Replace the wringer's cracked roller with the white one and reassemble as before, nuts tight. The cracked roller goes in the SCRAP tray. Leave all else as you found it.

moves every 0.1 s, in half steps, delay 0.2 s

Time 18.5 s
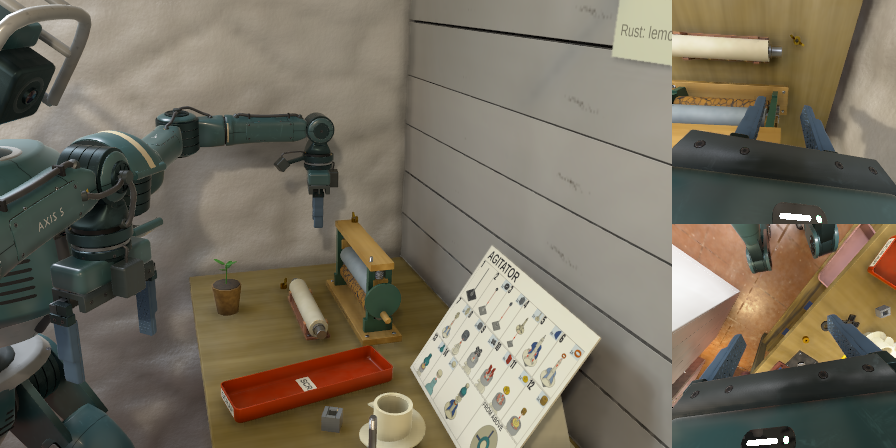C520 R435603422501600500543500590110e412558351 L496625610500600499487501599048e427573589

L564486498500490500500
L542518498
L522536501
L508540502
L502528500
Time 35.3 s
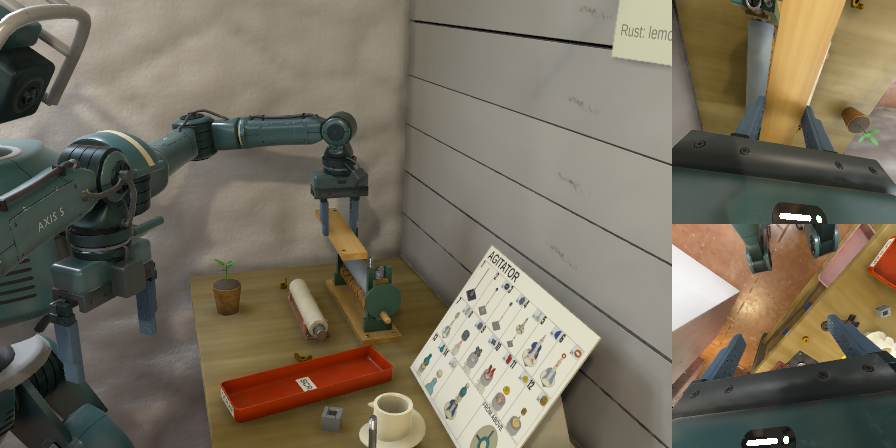C520 R435603422501600500543500590110e412558351 L499625572501600500402501480048e423573589

L425572463500510500500e442494502
L425572465500510500500e448494500
L427572465498510500500e458494498
L433576467498508500500e472492497
L439580470500504500500e486494499
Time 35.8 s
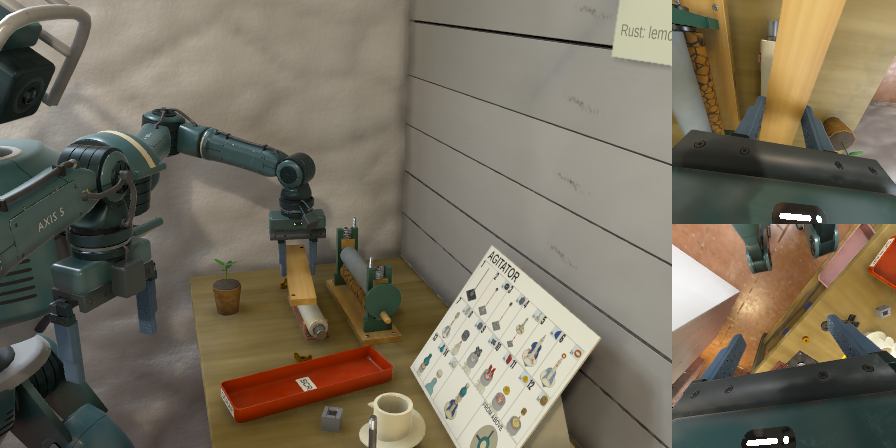C520 R435603422501600500543500590110e412558351 L478644562501600500401501490048e409572590

L453574478e500498500
L473558487e514504499
L490536494500502502500e514508501
L498514498e506504502
L500502500500500500500e502500500
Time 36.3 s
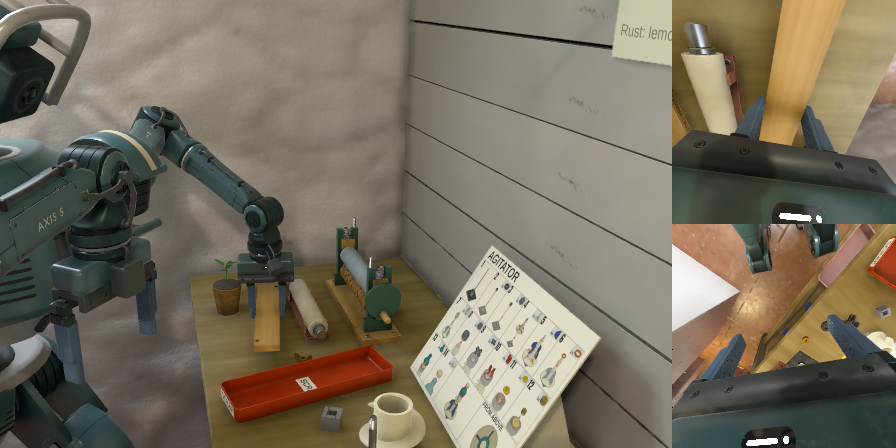C520 R435603422501600500543500590110e412558351 L466662556501600500400501492048e409571590

hold
hold
L500512500
L500526500
L500530500
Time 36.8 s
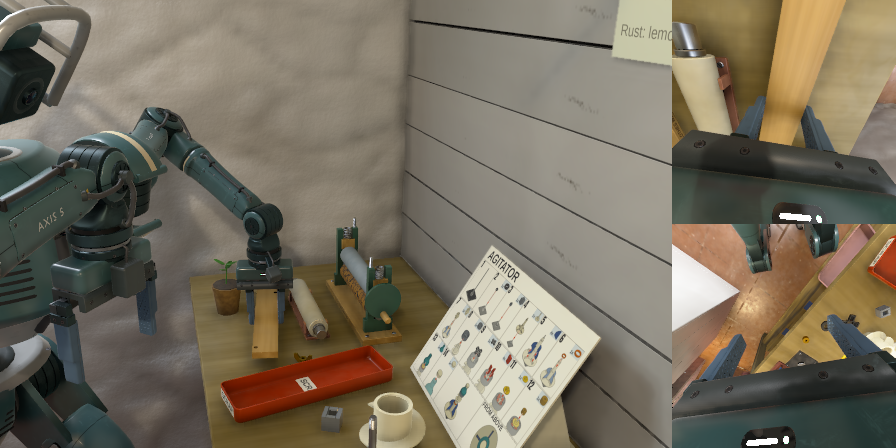C520 R435603422501600500543500590110e412558351 L466664556501600500400501493048e410572590

L500522500
L500510500
L500504502
hold
hold
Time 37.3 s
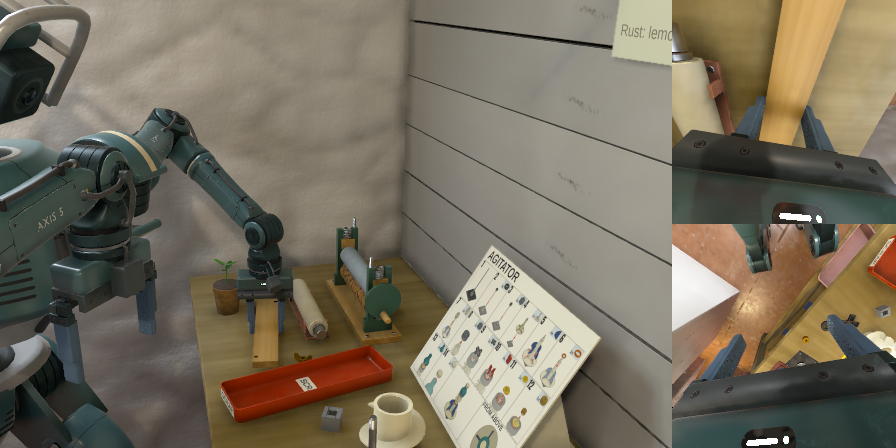C520 R435603422501600500543500590110e412558351 L466669555500600499400500493048e413572590

L500504502502500498511
hold
hold
L500500500500500500500
L500488500
L500466502
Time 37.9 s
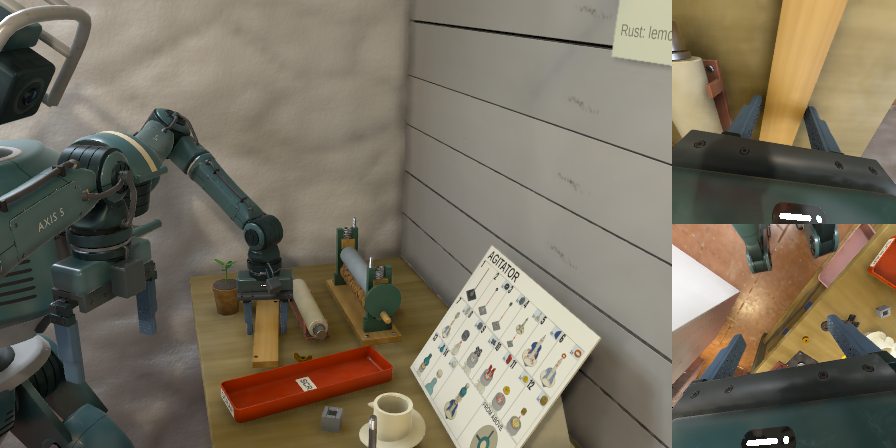C520 R435603422501600500543500590110e412558351 L466669555501600499400501493059e413572590

L500442500500508500500e468492497
L502426500500520500500e460488498
L506422498500530500500e466488497
L510428500500536500500e478490497
L518434499500538500500e492496498
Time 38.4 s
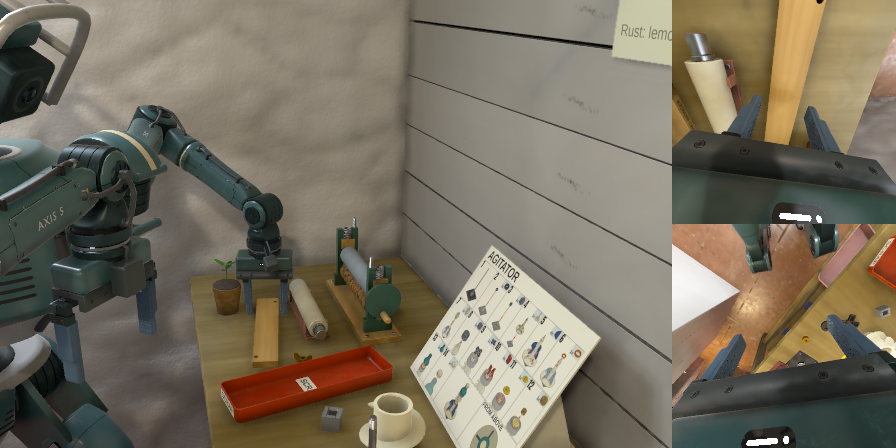C520 R435603422501600500543500590110e412558351 L466654556501600499400501505059e405570589

L526438497500538502500e508500502
L538444497500538502500
L546450496500538500500
L552456496500538500500
L556460496500538500500
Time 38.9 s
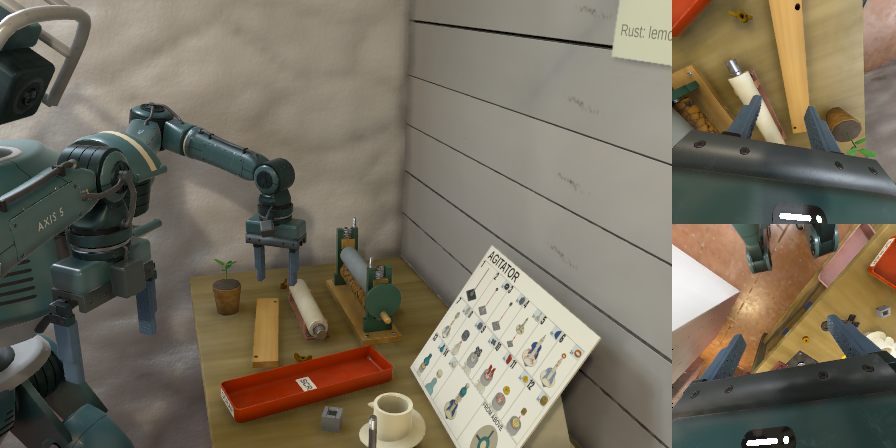C520 R435603422501600500543500590110e412558351 L474638555500600499408501540059e409570589

L560468498500538500500
L562474498500538500500
L564478496500538500500
L566482495502538500500
L566486495502538498500
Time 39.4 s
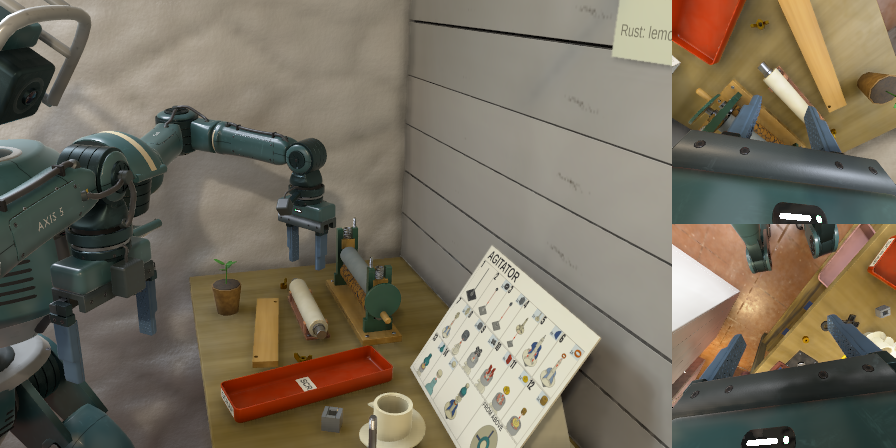C520 R435603422501600500543500590110e412558351 L490630554500600499428501569059e424572589

L566488495500538498500
L566492497500538500500
L568494497500538500500
L570496495500538500500
L574494495500536498500
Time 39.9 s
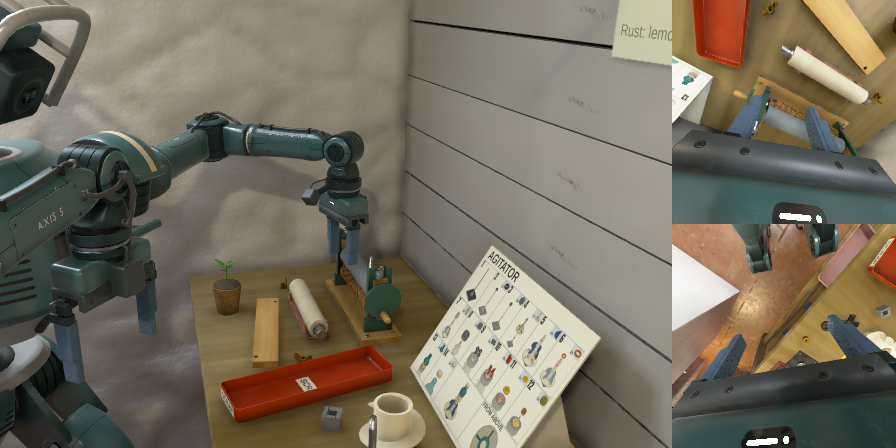C520 R435603422501600500543500590110e412558351 L508627553500600499457501590059e440575585

L564496496502526498500
L546498498502514500500
L528500499
hold
L502500500500500498500
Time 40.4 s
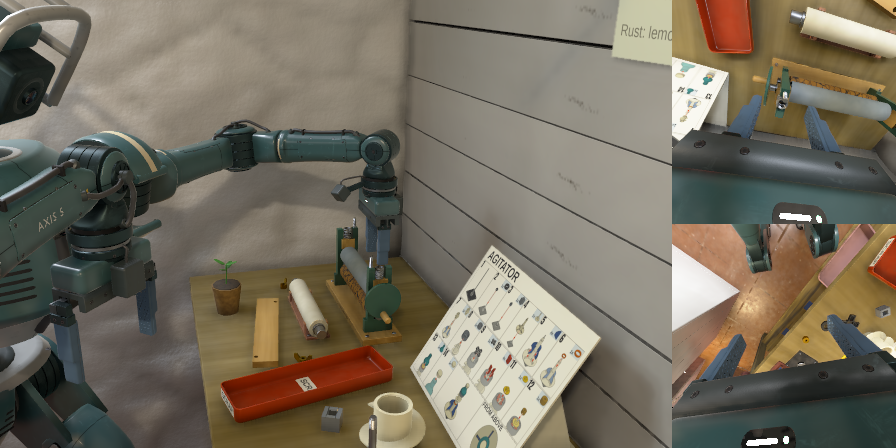C520 R435603422501600500543500590110e412558351 L523626552500600500475500597059e453578579

hold
hold
L500502500500500500467
hold
L500500502
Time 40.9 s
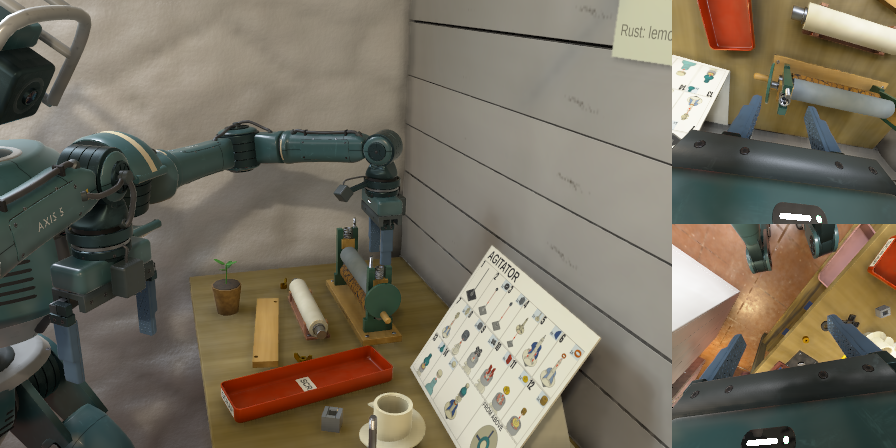C520 R435603422501600500543500590110e412558351 L523626552501600500476500597055e453578579

hold
hold
hold
L500508500
L500524500
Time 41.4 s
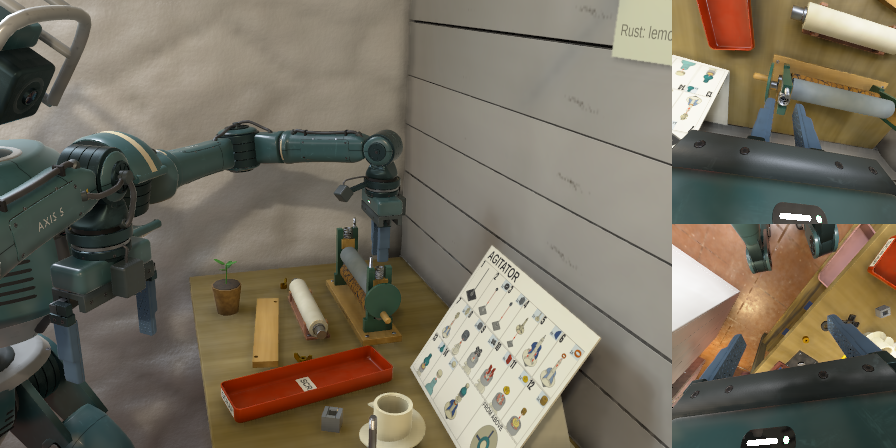C520 R435603422501600500543500590110e412558351 L523626553501600500476500597026e453578579

L500540500
L500552500
L500550500
L500540500
L500524500
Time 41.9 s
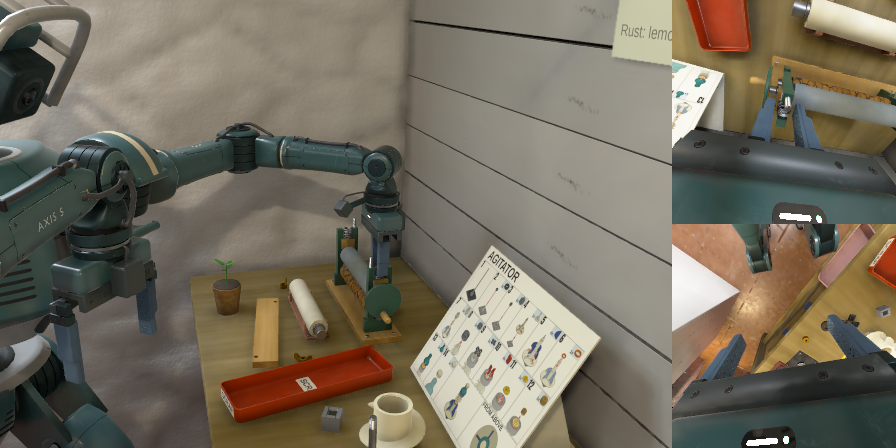C520 R435603422501600500543500590110e412558351 L523637553500600500476500597026e453578579

hold
L500502500
hold
L500500500
L500500500500500500475
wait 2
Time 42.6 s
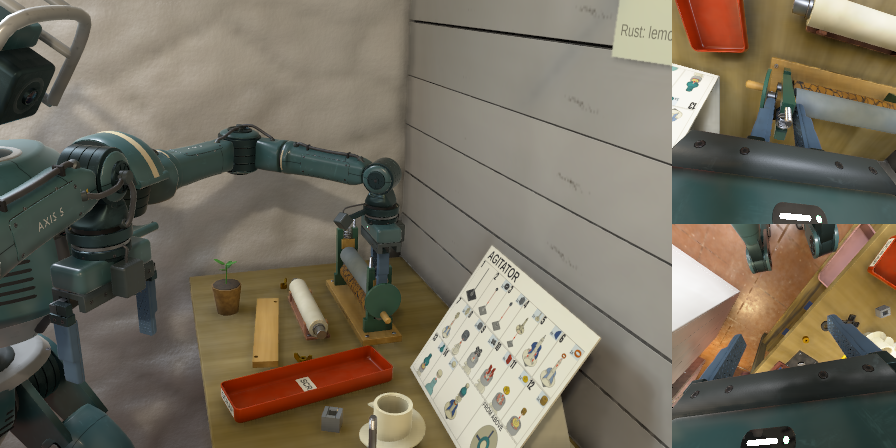C520 R435603422501600500543500590110e412558351 L523640553501600500476500597026e453579579

hold
L500488500
L500470500
L500446500
L500426500
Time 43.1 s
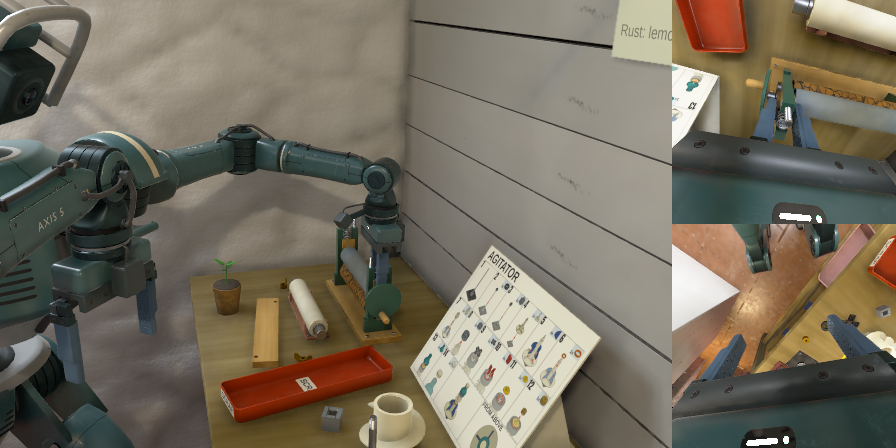C520 R435603422501600500543500590110e412558351 L523638553501600500476500597022e453578579

L498416502
L496414504
L487430521
L474460543
L463492566
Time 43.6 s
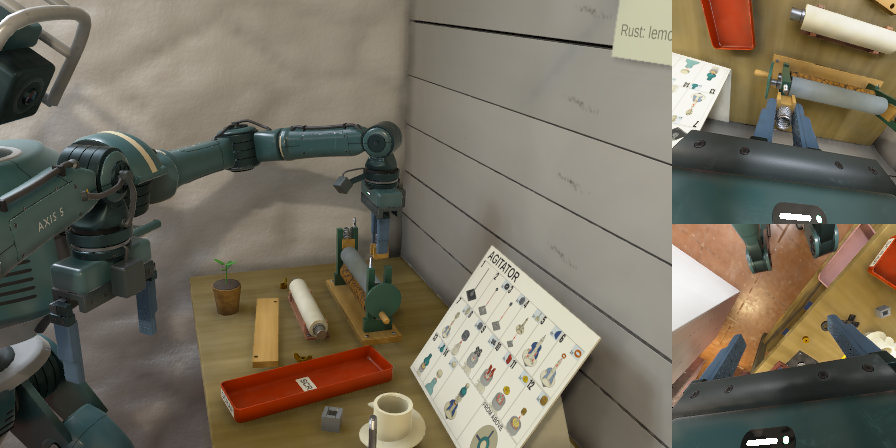C520 R435603422501600500543500590110e412558351 L523618553501600500476501597022e452577579

L455516578e439492530
L451532584e433498531
L451540584
L453546580
L453550580
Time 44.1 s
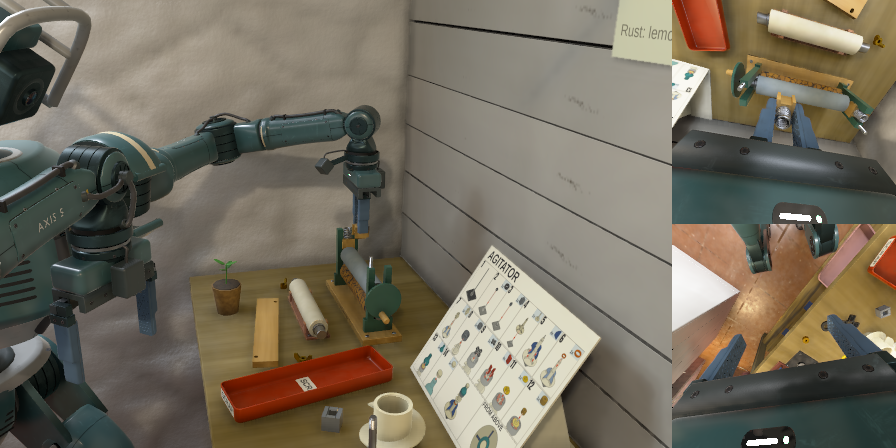C520 R435603422501600500543500590110e412558351 L512620572501600500476501597022e437575586

L455550580
L455552580500504500500
L455552578502510500500
L455552578502518500500
L455556574500522500500
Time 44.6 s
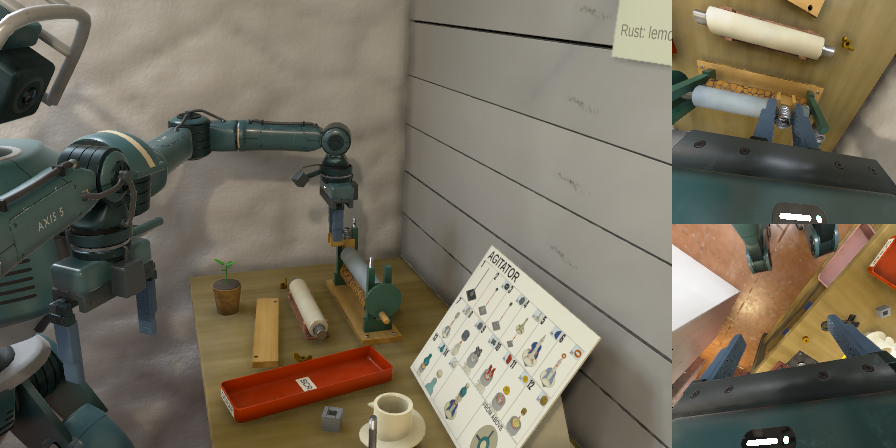C520 R435603422501600500543500590110e412558351 L500633594501600500478501597022e424573589

L457562572500522500500e480512503
L464568563502522500500
L472576551502520500500
L481570535500514500500
L489554518500506500500
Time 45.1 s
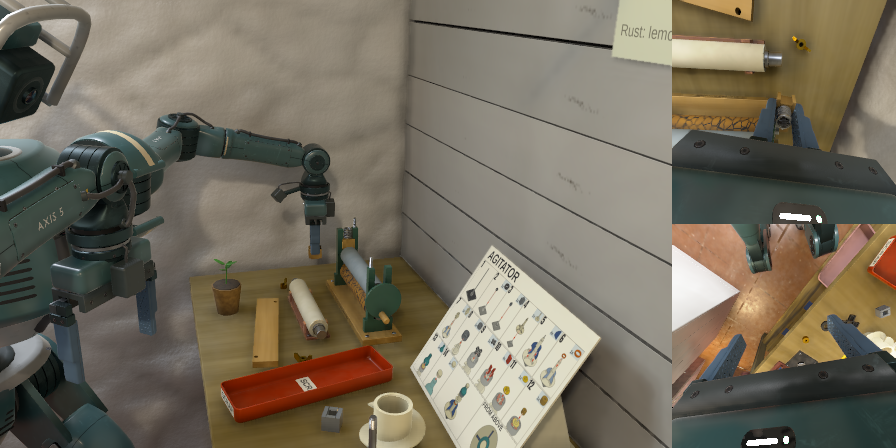C520 R435603422501600500543500590110e412558351 L489650612501600500497500600022e420576590

L496532506
L500514500
hold
hold
hold
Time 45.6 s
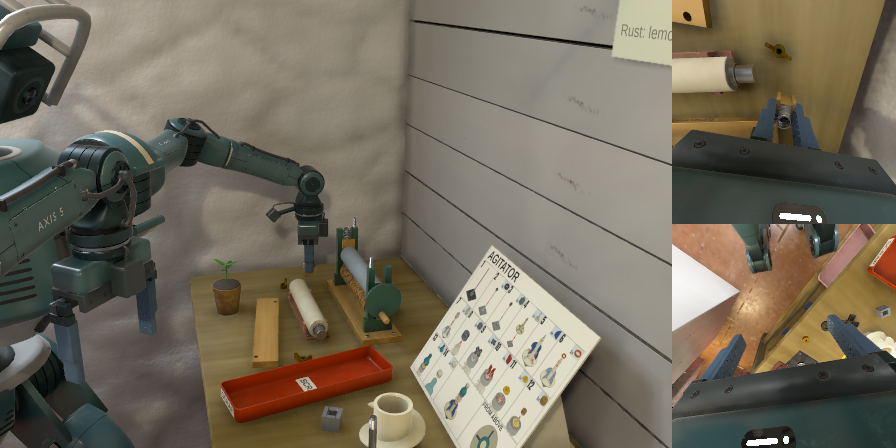C520 R435603422501600500543500590110e412558351 L487660616501600500501500600022e422577589

L498514498
L498528498500502500500
L500530498
L500522498
L500512500
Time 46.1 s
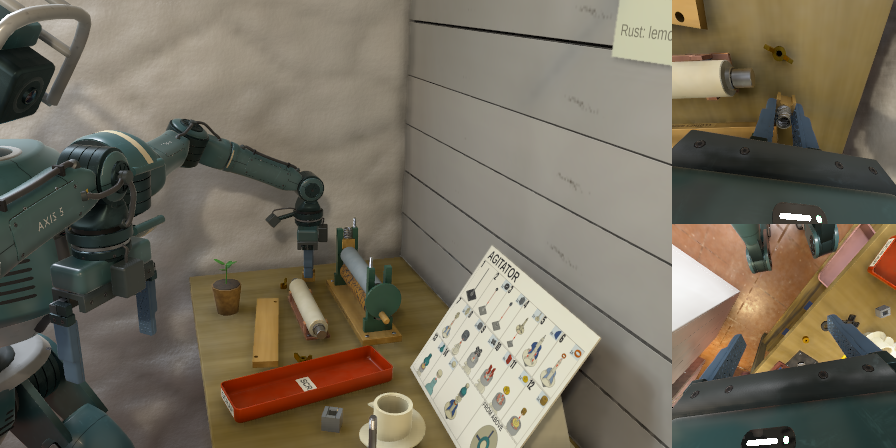C520 R435603422501600500543500590110e412558351 L486665615501600500502500600022e424578589

hold
hold
L500504500500500500511
hold
hold
hold
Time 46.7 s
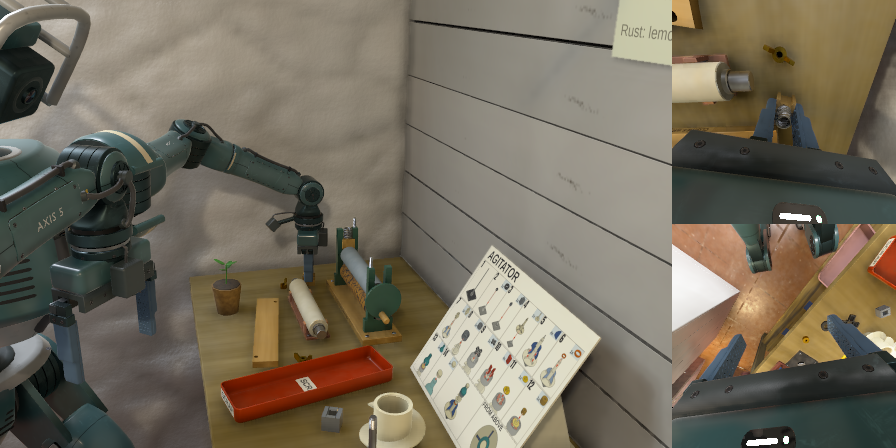C520 R435603422501600500543500590110e412558351 L486666615501600500502500600022e424578589

L500494500
L500478502
L500456502500498500500
L500426500500496500500
L500406498500492500500
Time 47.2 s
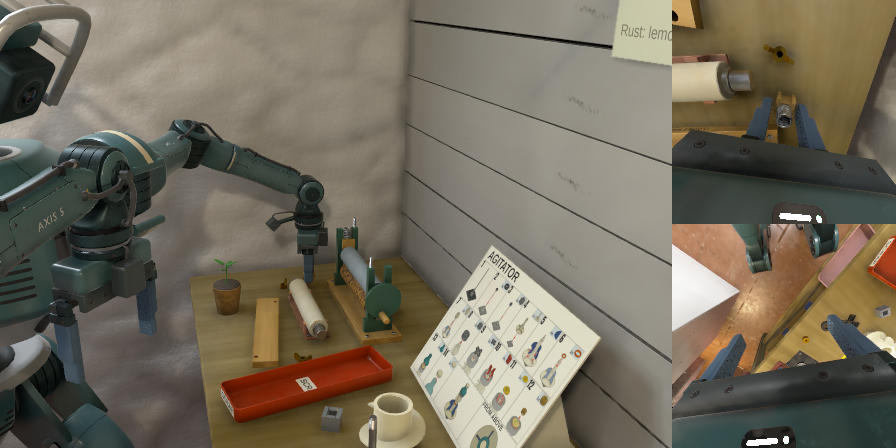C520 R435603422501600500543500590110e412558351 L486663615501600500502500600033e423577589

L504396498500486500500e474486501
L514394495500480500500
L534400491498478500500
L551412486498478502500
L571434479500480502500
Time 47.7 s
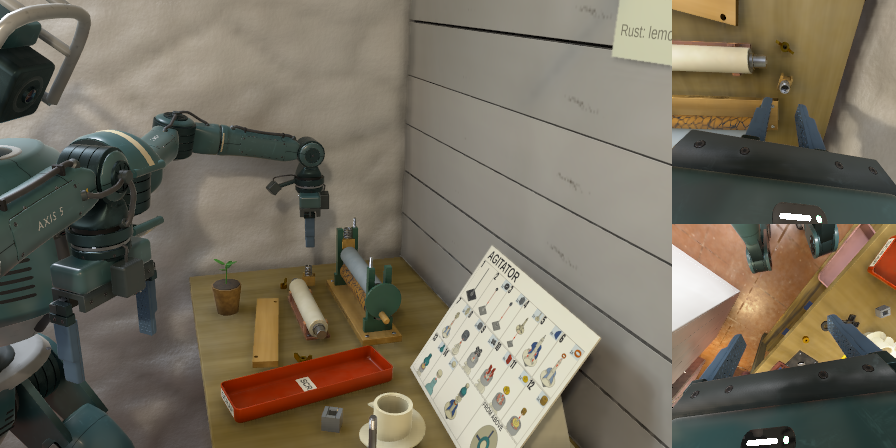C520 R435603422501600500543500590110e412558351 L489638615501600500490500599033e419573590

L583458477500482500500
L573488479500488500500
L551514486
L528546493
L512568498
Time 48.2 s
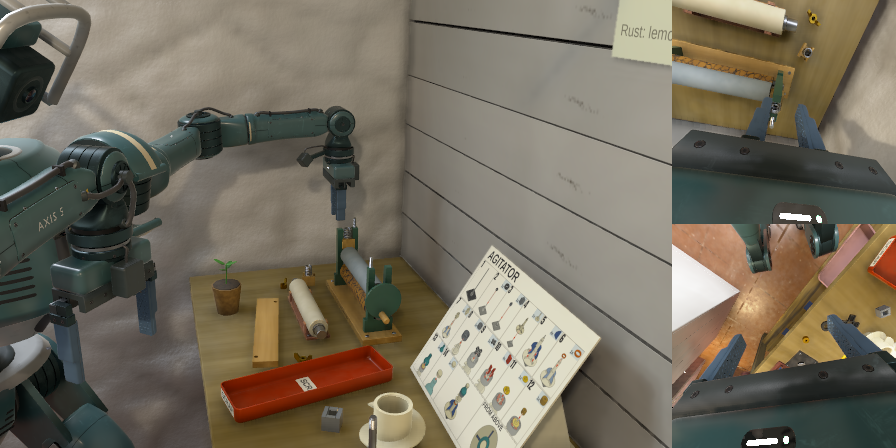C520 R435603422501600500543500590110e412558351 L506626610500600500475500597033e436574586

L504564500
L502544500
L500522500
hold
hold
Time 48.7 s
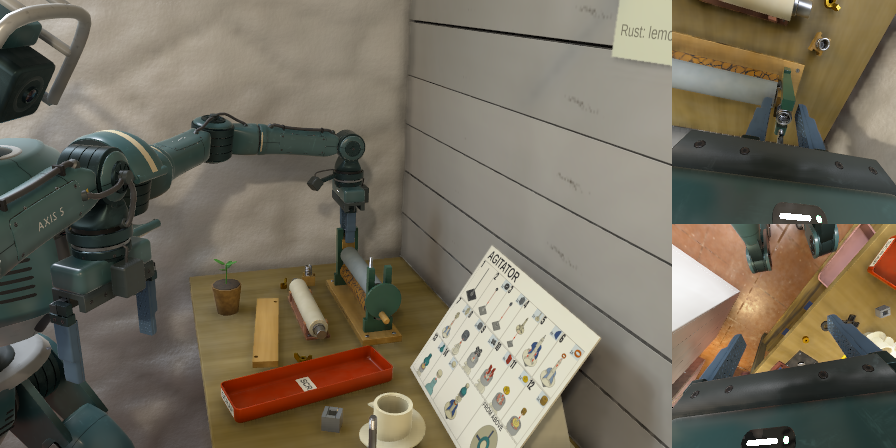C520 R435603422501600500543500590110e412558351 L509639609500600500475500597033e438574586

hold
L500500500500500500467
hold
hold
hold
